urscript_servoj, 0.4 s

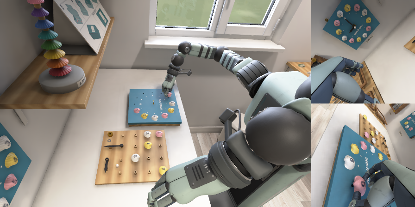R joints 137 104 52 105 73 -18 -132, 358 -425 53, 1 -1 -100, 64 77 0, 17, tips 14 18 91, 14 58 92, 5 37 56, -8 35 50. L joints 151 32 56 96 67 -18 -29, 527 193 334, 0 0 -100, -100 0 0, 81, tips 13 10 103, 18 -89 104, 3 -89 105, -11 -90 102. Torso joints 672. Base. Camera 615 303 672, -19 -72 -67, -98 19 7
servoj([2.3982, 1.8121, 0.9046, 1.8387, 1.2822, -0.3099, -2.3017]) # right
rq_move(201) # right
set_thumb([0.014, 0.018, 0.091]) # right
set_index([0.014, 0.058, 0.092]) # right
set_middle([0.005, 0.037, 0.056]) # right
set_ring([-0.008, 0.035, 0.050]) # right
servoj([2.6356, 0.5640, 0.9751, 1.6805, 1.1737, -0.3101, -0.4980]) # left
rq_move(0) # left
set_thumb([0.013, 0.010, 0.103]) # left
set_index([0.018, -0.089, 0.104]) # left
set_middle([0.003, -0.089, 0.105]) # left
set_ring([-0.011, -0.090, 0.102]) # left
set_torso([0.672])
set_base([0.000, 0.000, 0.0000])

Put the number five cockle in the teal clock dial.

servoj([2.3929, 1.8076, 0.8786, 1.8462, 1.2552, -0.3074, -2.2887]) # right
rq_move(248) # right
set_thumb([0.014, 0.021, 0.089]) # right
set_index([0.015, 0.053, 0.090]) # right
set_base([0.000, 0.000, 0.0002])
